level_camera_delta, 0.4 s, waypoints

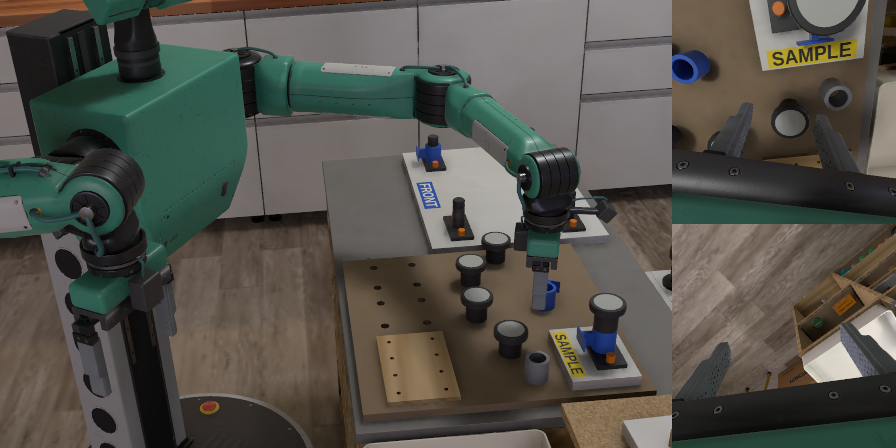R -262 612 828, 0 100 0, 46 0 89, 110. L 287 808 1219, -1 100 0, -24 0 -97, 62. Base. Camera 942, -3 48 88, 100 5 0

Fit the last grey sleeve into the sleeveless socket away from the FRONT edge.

R500500500500500500500 L488534430499504500500 B500500500
